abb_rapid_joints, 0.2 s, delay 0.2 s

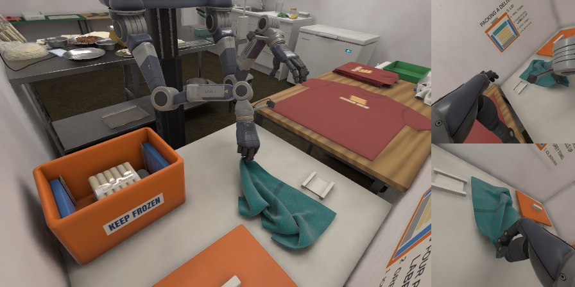R joints -10 48 -34 59 -8 -83 64, 619 -23 67, 0 0 -100, 91 -42 1, 0, tips 15 40 123, 24 44 123, 7 53 126, -10 43 56, -22 42 51. L joints -2 39 9 114 10 -101 -12, 532 191 284, 29 -6 -96, -94 19 -29, 96, tips 15 32 110, 21 -126 111, 3 -126 112, -13 -126 108, -30 -122 88. Torso joints 597. Base. Camera 1012 -488 597, -62 48 -62, 58 81 5
T_ROB_R: MoveAbsJ [-10.4,47.7,-34.3,58.9,-8.4,-83.4,63.6], vmax, fine, tool0;
T_ROB_R: g_MoveTo 0.0;
T_ROB_R: Set_thumb [14.9,40.4,123.5];
T_ROB_R: Set_index [24.3,43.6,123.3];
T_ROB_R: Set_middle [6.8,53.1,126.4];
T_ROB_R: Set_ring [-10.0,42.9,55.9];
T_ROB_R: Set_little [-21.7,41.5,51.2];
T_ROB_L: MoveAbsJ [-2.2,39.4,9.1,114.3,9.8,-101.1,-12.3], vmax, fine, tool0;
T_ROB_L: g_MoveTo 96.0;
T_ROB_L: Set_thumb [15.4,32.4,110.2];
T_ROB_L: Set_index [21.1,-125.7,110.6];
T_ROB_L: Set_middle [3.5,-126.3,112.1];
T_ROB_L: Set_ring [-13.0,-126.4,108.4];
T_ROB_L: Set_little [-29.8,-121.6,87.7];
Set_torso [596.7];
Set_base [0.0,0.0,0.0];

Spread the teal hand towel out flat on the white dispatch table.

T_ROB_R: MoveAbsJ [-10.5,47.9,-34.2,58.4,-8.3,-83.1,63.6], vmax, fine, tool0;
T_ROB_R: Set_thumb [18.3,68.1,110.3];
T_ROB_R: Set_index [18.9,35.4,118.7];
T_ROB_R: Set_middle [4.4,35.4,116.7];
T_ROB_R: Set_ring [-9.9,42.6,55.9];
T_ROB_R: Set_little [-21.0,40.7,51.8];
T_ROB_L: MoveAbsJ [-2.2,39.4,9.1,113.9,9.7,-100.8,-12.4], vmax, fine, tool0;
T_ROB_L: Set_thumb [15.2,32.7,109.7];
T_ROB_L: Set_index [21.5,-126.5,110.2];
T_ROB_L: Set_middle [3.6,-126.0,112.0];
T_ROB_L: Set_ring [-12.9,-126.0,108.5];
T_ROB_L: Set_little [-29.4,-121.9,87.2];
Set_base [-21.9,5.1,-0.6];
